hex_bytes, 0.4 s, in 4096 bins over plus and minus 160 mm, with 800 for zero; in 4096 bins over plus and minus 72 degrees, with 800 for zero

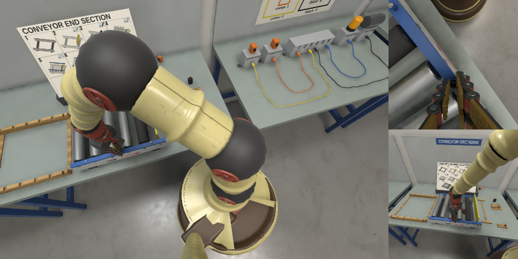R -347 801 287, 0 100 0, -28 0 -96, 10. Base. Camera 905, 0 90 44, 100 0 0

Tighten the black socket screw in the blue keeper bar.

8008067FD7F9801803CFB800800800
